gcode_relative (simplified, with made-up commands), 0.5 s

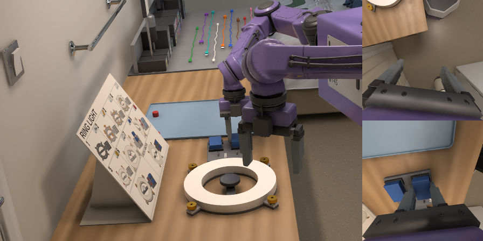R 349 -265 40, 5 13 -99, -95 30 -1, 37. L 472 329 279, 0 0 -100, -72 69 0, 94. Base. Camera 855 1317 868, -19 -89 -41, -96 26 -12

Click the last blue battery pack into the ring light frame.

T1 G91 G1 X0.7 Y-2.3 Z9.5 A-0.9 B0.0 C0.5 S28.1
